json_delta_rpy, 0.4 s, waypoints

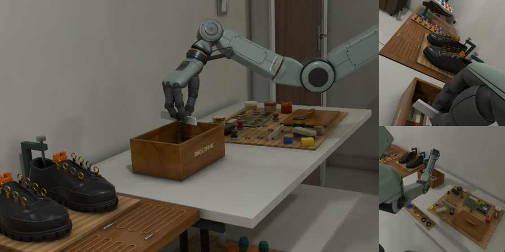R 738 365 164, 1 3 -100, 40 91 4, 0, tips 20 48 149, 32 65 150, 8 66 149, -13 52 67. Base. Camera 85 1625 481, 44 -87 -24, -90 -44 -5

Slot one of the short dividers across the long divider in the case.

{"arm": {"position": {"x": 9.8, "y": 28.4, "z": -25.6}, "rotation": {"roll": 0.7, "pitch": -0.2, "yaw": 4.6}, "thumb": {"thumb_x": 4.0, "thumb_y": 28.0, "thumb_z": -12.0}, "index": {"index_x": -5.0, "index_y": -16.0, "index_z": -7.0}, "middle": {"middle_x": -0.6, "middle_y": -11.2, "middle_z": -5.4}, "ring": {"ring_x": 0.0, "ring_y": 0.1, "ring_z": 0.0}}}
